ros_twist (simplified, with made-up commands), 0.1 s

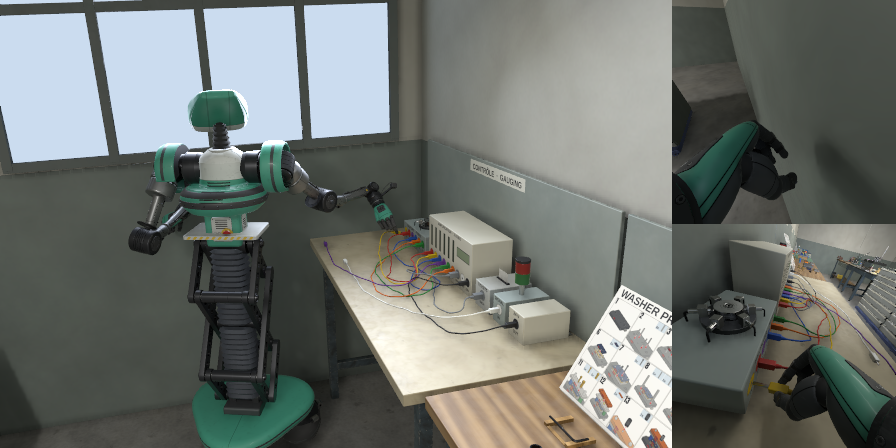R 401 -625 54, 4 -42 -91, -98 -18 4, 1, tips 14 35 123, 16 58 125, 7 45 63, -10 42 56, -22 41 51. L 281 365 100, 57 15 -81, 27 -96 2, 13, tips 15 -27 125, 15 -66 125, 6 -43 74, -10 -40 66, -22 -39 60. Base. Camera -2000 -735 850, 94 15 -30, 14 -99 -5

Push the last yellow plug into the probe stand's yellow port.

right_twist: {linear: {x: -0.006, y: 0.026, z: -0.002}, angular: {x: 0.00, y: 0.00, z: 0.00}}
right_gripper: {position: 0.000}
right_thumb: {thumb_x: 0.000, thumb_y: 0.000, thumb_z: 0.000}
right_index: {index_x: 0.000, index_y: 0.000, index_z: 0.000}
right_middle: {middle_x: 0.000, middle_y: 0.000, middle_z: 0.000}
right_ring: {ring_x: 0.000, ring_y: 0.000, ring_z: 0.000}
right_little: {little_x: 0.000, little_y: 0.000, little_z: 0.000}
left_twist: {linear: {x: 0.000, y: 0.000, z: 0.000}, angular: {x: 0.00, y: 0.00, z: 0.00}}
left_gripper: {position: 0.013}
left_thumb: {thumb_x: 0.000, thumb_y: 0.000, thumb_z: 0.000}
left_index: {index_x: 0.000, index_y: 0.000, index_z: 0.000}
left_middle: {middle_x: 0.000, middle_y: 0.000, middle_z: 0.000}
left_ring: {ring_x: 0.000, ring_y: 0.000, ring_z: 0.000}
left_little: {little_x: 0.000, little_y: 0.000, little_z: 0.000}
cmd_vel: {linear: {x: 0.000, y: 0.000}, angular: {z: 0.00}}
